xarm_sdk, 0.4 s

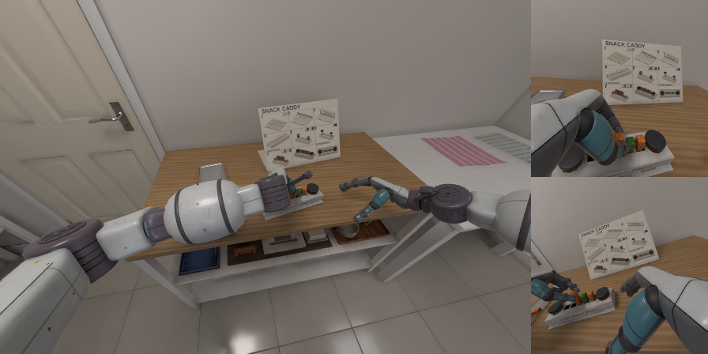R 529 -436 885, 20 74 -64, 96 -27 0, 119, tips 21 -14 152, 30 128 154, 6 130 155. L 647 -253 885, 11 -58 -81, -99 -13 -4, 6, tips 22 -38 153, 24 -74 155, 9 -55 85. Camera 218 -23 1390, 70 -20 -68, -27 -96 0
right.set_servo_cartesian([529.4, -435.6, 884.7, -179.7, -50.0, 74.4])
right.set_gripper_position(850)
right.move_thumb(21.2, -13.8, 151.6)
right.move_index(29.9, 128.3, 154.0)
right.move_middle(5.7, 130.3, 154.7)
left.set_servo_cartesian([646.7, -253.4, 885.1, -177.2, -35.8, -84.1])
left.set_gripper_position(44)
left.move_thumb(21.8, -37.9, 152.9)
left.move_index(23.8, -74.2, 155.0)
left.move_middle(9.2, -54.7, 84.6)

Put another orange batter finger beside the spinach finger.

right.set_servo_cartesian([529.5, -435.5, 884.7, -179.7, -50.0, 74.4])
right.move_thumb(21.2, -13.9, 151.5)
right.move_index(29.8, 129.4, 154.0)
right.move_middle(5.8, 130.1, 154.3)
left.set_servo_cartesian([647.3, -252.7, 863.1, -177.2, -35.8, -84.1])
left.set_gripper_position(23)
left.move_thumb(21.9, -38.9, 152.9)
left.move_index(23.8, -73.2, 155.0)
left.move_middle(9.2, -54.7, 84.2)
